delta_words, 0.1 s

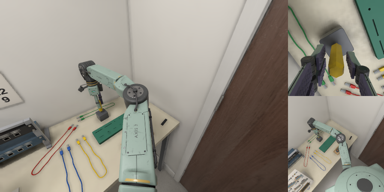R -301 444 555, 1 100 -2, 28 -2 -96, 36. Base. Camera 566, 0 57 82, 100 0 0

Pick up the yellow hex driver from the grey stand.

R close 36
